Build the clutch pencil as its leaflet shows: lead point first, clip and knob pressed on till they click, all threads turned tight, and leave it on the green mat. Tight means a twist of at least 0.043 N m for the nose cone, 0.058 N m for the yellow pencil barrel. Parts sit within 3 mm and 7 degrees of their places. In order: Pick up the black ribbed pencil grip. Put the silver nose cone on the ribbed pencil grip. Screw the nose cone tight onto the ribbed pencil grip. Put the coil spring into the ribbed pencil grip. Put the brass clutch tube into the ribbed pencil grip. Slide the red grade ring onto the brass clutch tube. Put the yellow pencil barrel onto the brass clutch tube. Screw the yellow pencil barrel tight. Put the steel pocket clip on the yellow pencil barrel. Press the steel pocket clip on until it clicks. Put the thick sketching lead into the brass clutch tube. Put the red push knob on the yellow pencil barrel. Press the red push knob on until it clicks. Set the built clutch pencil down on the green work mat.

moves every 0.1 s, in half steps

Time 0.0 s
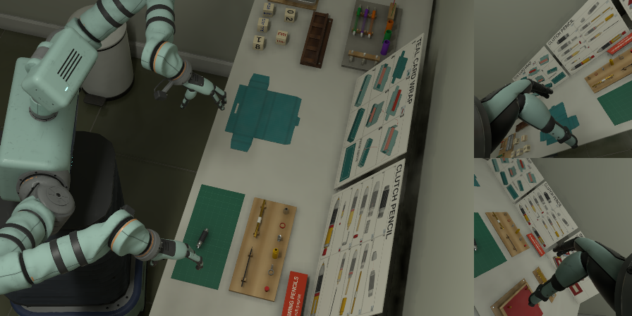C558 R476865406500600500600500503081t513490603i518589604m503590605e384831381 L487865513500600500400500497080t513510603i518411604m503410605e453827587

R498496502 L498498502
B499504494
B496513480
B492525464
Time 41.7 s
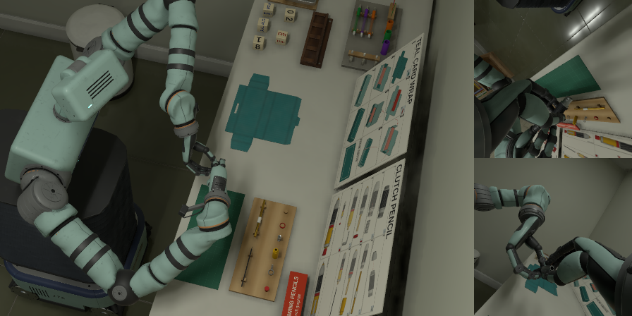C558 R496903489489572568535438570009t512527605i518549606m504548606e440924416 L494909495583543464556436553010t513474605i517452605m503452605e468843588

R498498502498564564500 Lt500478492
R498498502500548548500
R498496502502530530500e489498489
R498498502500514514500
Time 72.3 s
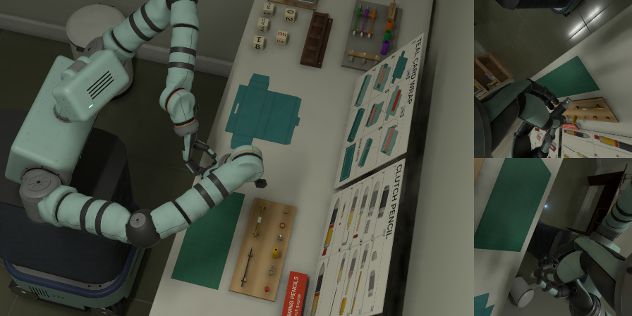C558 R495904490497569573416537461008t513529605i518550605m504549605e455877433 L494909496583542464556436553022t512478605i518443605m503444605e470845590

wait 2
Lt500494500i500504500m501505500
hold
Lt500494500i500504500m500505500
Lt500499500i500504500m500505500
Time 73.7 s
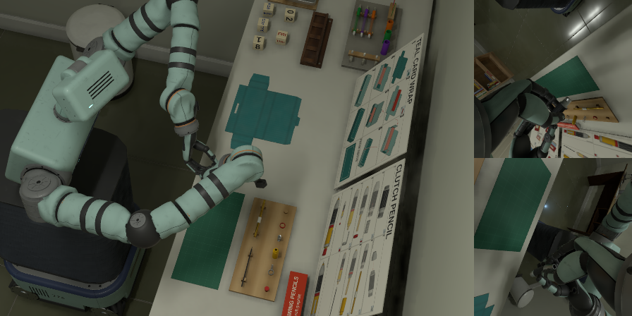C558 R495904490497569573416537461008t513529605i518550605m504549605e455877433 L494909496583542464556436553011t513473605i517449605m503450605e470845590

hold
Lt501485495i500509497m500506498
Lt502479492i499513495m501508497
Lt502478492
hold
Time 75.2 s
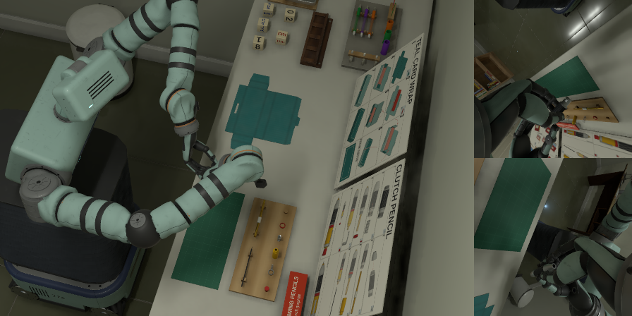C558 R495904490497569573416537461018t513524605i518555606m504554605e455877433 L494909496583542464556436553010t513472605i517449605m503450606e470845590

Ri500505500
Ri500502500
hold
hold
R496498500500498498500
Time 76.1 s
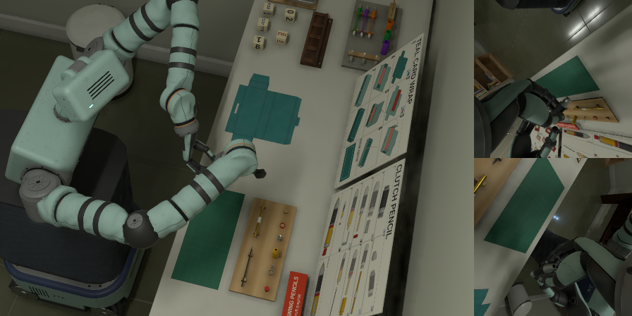C558 R495904490496569573435554446025t513520605i518558606m504558605e453875432 L494909496583542464556436553010t512472605i517449605m503450606e470845590

R498496500500438436500
R498496502500434430500
R496496502502432428500
R496496500502430428500
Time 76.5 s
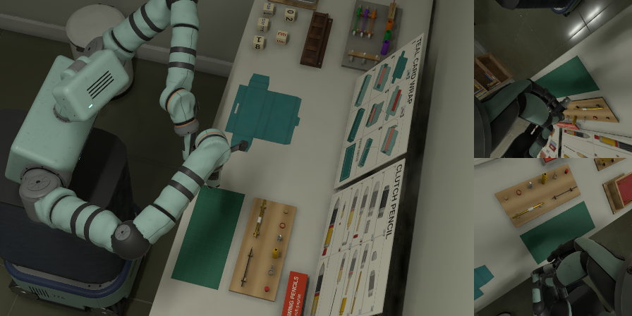C558 R495904491496570572504572431025t513520605i518558606m504558605e448874424 L494909496583542464556436553010t512472605i517449605m503450606e470845590

R498496498501430428500
R498496500501432428500e470540446
R496496500502432428500
R496498500502432428500
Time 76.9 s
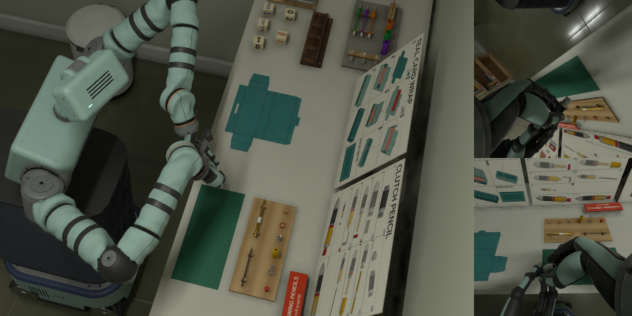C558 R495904491497571571566554448025t513520605i518558606m504558605e441880412 L494909496583542464556436553010t512472605i517449605m503450606e470845590

R496498500504436434500
R498498500503444442500
R498498500503460458500
R498498500503476474500
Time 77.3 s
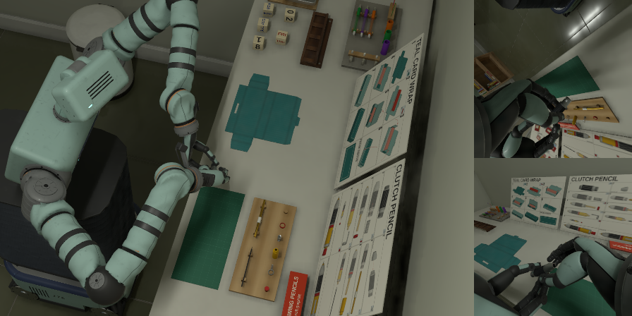C558 R495904490499571571598516486025t513520605i518558606m504558605e434890403 L494909496583542464556436553010t512472605i517449605m503450606e470845590

R500498500501488488500
R500498502500496496500
R498498502
Lt500479492m500509496
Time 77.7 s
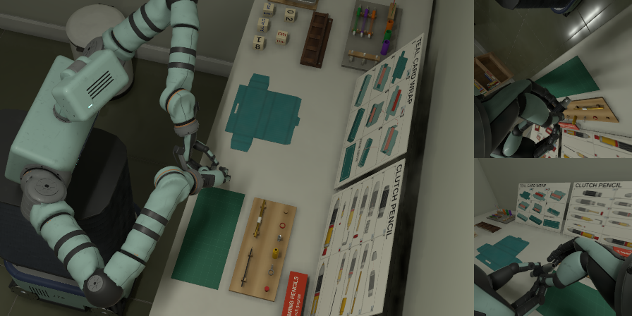C558 R495904490499571571599512489025t513520605i518558606m504558605e432892402 L494909496583542464556436553010t512472605i517449605m503450606e470845590

hold
hold
hold
R500496502502498500500t500507500i500494500m500495500
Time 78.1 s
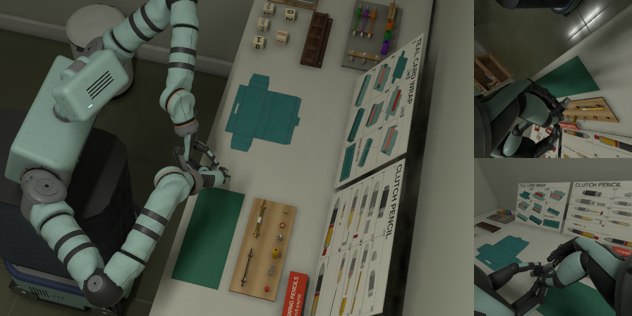C558 R495904490499570571599512489025t513520605i518558606m504558605e432892402 L494909496583542464556436553010t511472605i517449605m503450606e470845589

R500496502504496500500
R500496502t500507500i500494500m500495500
Rt500506500i500493500m500495500
Rt500506500i500494500m500495500
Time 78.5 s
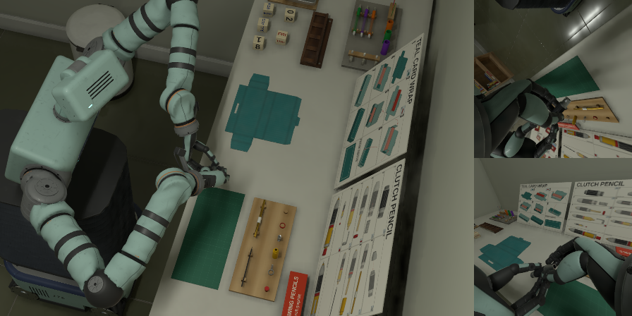C558 R495904490497569572599513491011t513527605i518551606m504552606e432893402 L494909496583542464556436553010t511472605i517449605m503450606e470845589

Rt500501500i500493500m500495500
Rt500503499i500497499m500499500
Rt500508497i499495498m500499499
Rt501512496i499494497
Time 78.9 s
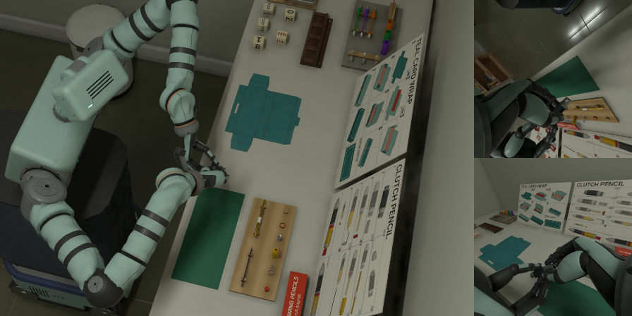C558 R495904490498569572599513491009t513528605i518549606m504550606e432893402 L494909496583542464556436553010t511472605i517449605m503450606e470845589

Rm500498499
Rt501511496i499493497m500496498
R498498502499506506500t501515495i499490496m500494497
R498498500501512512500t501516495i499489496
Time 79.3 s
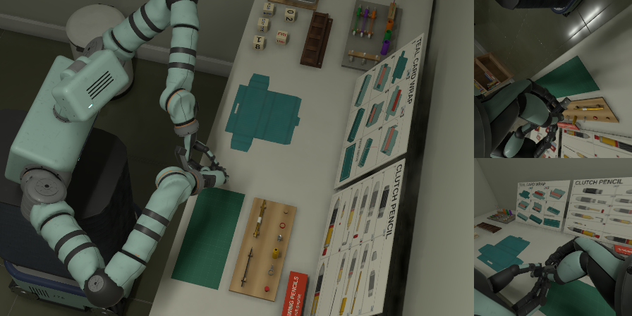C558 R495904490498569572598515489008t513529604i518548605m503550605e433892402 L494909496583542464556436553010t511472605i517449605m503450606e470845589

R498496500500518520500
R498496502499522524500
R500498502500520520500t503517494
R500498502500514516500m501493497 Lt504480493m501511495
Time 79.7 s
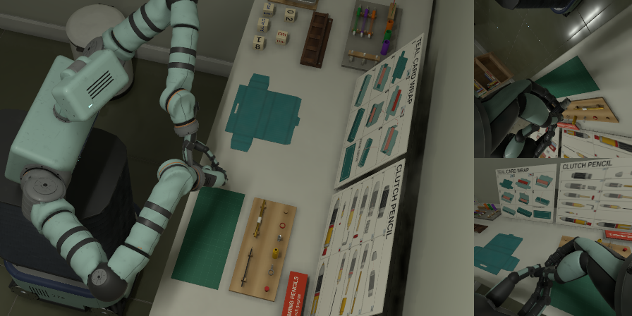C558 R495904490497568573592531474006t512530605i518546605m503551605e435889405 L494909496583542464556436553010t510472604i517450605m503449606e470845589

R498498502499508508500i499492497
hold
Rt500517493i499492497m501491496
R498498500500500502500t498516493i500492497m500490496
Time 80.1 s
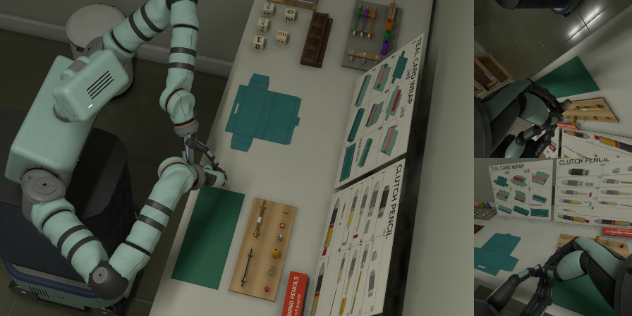C558 R495904490498569573590533472000t517535603i517543604m504550605e436888405 L494909496583543464556436553010t510472605i517450605m503449606e470845589

Rt498516493i500491496m500493497
hold
Rm501493497
Ri498491496
hold
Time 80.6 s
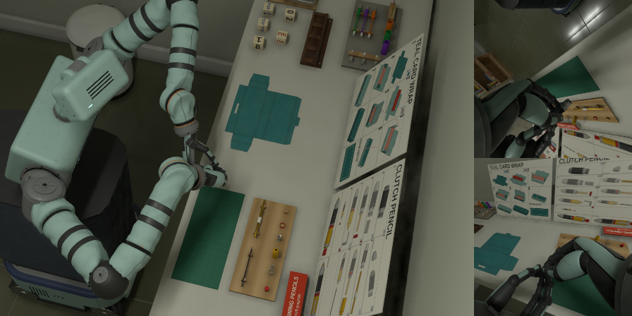C558 R495904490497569573590534472000t517535603i517543604m503550605e436888405 L494909496583542464556436553010t510472605i517450605m503449606e470845589

hold
Rt499508497i500495498m500496499 Lt506480493i500511496m501512494
Rt501500500i501499500m499500500
Rt500499500i501501500m500501500
